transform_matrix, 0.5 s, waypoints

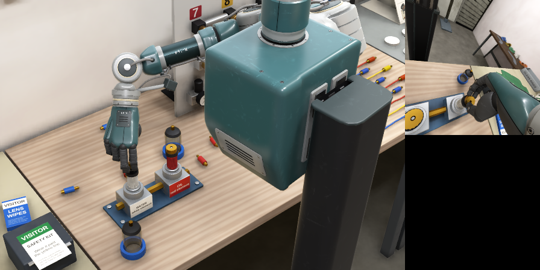R 421 38 148, 0 1 -100, -66 75 1, 13, tips 13 32 122, 23 59 124, 6 62 124, -10 41 62, -21 40 56. Base. Camera -480 708 1136, 55 -55 -63, -71 -71 1
matrix: -0.753 -0.658 -0.004 0.421 -0.658 0.753 0.006 0.038 -0.001 0.008 -1.000 0.148; gripper: 0.013; thumb: 0.013 0.032 0.122; index: 0.023 0.059 0.124; middle: 0.006 0.062 0.124; ring: -0.010 0.041 0.062; little: -0.021 0.040 0.056
base: 0.000 0.000 0.000

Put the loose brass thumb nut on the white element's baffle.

matrix: 0.224 -0.975 -0.009 0.424 -0.975 -0.224 -0.003 0.038 0.001 0.010 -1.000 0.141; gripper: 0.051; thumb: 0.015 0.008 0.124; index: 0.024 0.074 0.125; middle: 0.006 0.075 0.126; ring: -0.010 0.041 0.065; little: -0.021 0.040 0.058
